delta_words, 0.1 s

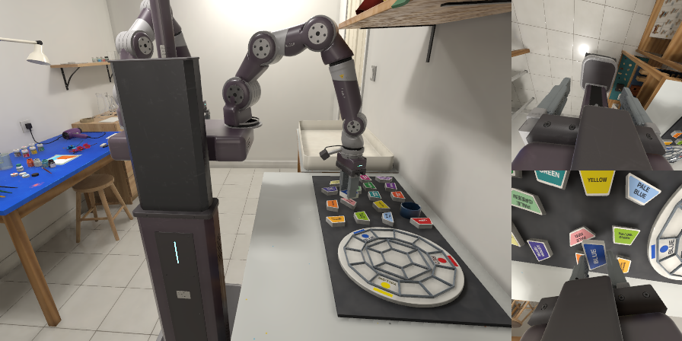R 287 436 854, 0 100 1, 26 2 -97, 36. L -277 318 1292, 0 100 0, 99 0 -12, 94. Base. Camera 1342, -1 38 92, 100 4 0

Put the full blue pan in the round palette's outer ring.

R right 1 down 1 near 66 ccw 4 close 10 L right 0 tipaway 0 B500500500
